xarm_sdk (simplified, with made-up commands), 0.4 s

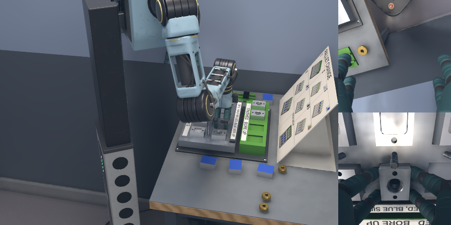R 283 -90 18, 0 0 -100, 50 86 0, 34, tips 19 -25 130, 19 26 131, -19 26 131, -19 -25 130. L 241 260 104, 0 0 -100, -67 74 0, 112, tips 19 66 131, 19 -66 131, -19 -66 131, -19 66 131. Base. Camera -257 -1297 922, 23 81 -55, 96 -29 -3
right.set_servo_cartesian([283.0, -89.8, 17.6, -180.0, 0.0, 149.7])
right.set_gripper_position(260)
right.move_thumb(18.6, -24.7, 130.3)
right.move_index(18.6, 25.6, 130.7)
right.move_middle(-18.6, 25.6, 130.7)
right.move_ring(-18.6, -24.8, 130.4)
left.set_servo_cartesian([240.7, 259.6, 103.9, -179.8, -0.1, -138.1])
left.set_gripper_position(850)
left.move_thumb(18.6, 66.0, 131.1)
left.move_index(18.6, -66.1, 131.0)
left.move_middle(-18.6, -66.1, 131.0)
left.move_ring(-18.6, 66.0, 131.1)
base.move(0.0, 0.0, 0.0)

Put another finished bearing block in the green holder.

right.set_servo_cartesian([292.3, -94.7, 39.0, -179.9, 0.0, 149.7])
right.set_gripper_position(138)
right.move_thumb(18.6, 0.2, 119.8)
right.move_index(18.6, -13.7, 110.7)
right.move_middle(-18.6, -12.7, 110.7)
right.move_ring(-18.6, 13.1, 111.2)
left.set_servo_cartesian([240.9, 259.8, 103.9, -179.8, -0.1, -138.1])
left.move_thumb(18.6, 66.1, 131.0)
left.move_ring(-18.6, 66.2, 131.0)
base.move(-0.1, 0.1, 0.0)
